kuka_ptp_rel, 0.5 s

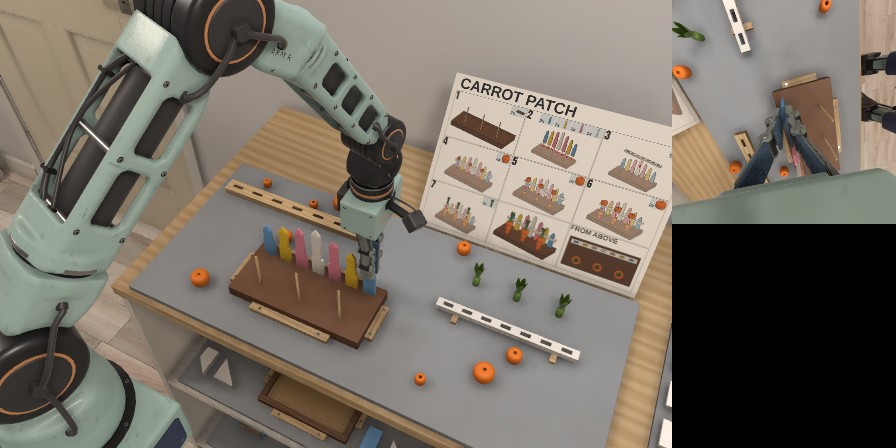R joints 22 42 4 104 -5 34 -105, 492 -156 108, -1 0 -100, -100 0 1, 5. Torso joints 441. Base. Camera -95 -427 912, 59 34 -73, 47 -88 -3

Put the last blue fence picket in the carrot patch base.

PTP_REL {A1 -0.08, A2 1.94, A3 -0.09, A4 -0.36, A5 -0.27, A6 -1.54, A7 0.22}
GRIP(0.0)
